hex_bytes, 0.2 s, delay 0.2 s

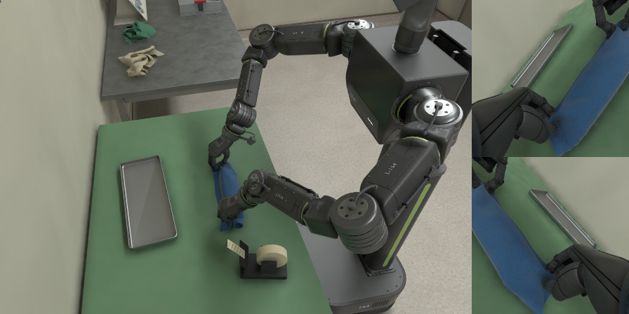R -67 890 861, 3 100 1, -91 3 -42, 0, tips 14 37 101, 19 49 104, 5 48 103, -9 35 48, -18 34 43. L -28 891 641, 3 100 -1, 100 -3 -9, 0, tips 14 -36 102, 19 -50 104, 5 -47 104, -8 -35 47, -18 -35 43. Base. Camera 912, -1 70 71, 100 2 0

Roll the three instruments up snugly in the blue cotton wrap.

82079176F796802800FEE8008008007FA7EE7FA80080080080080080080080080081B872773862813801FE47FF7F07F98098107FB80280C7F6800800800800800800800800800
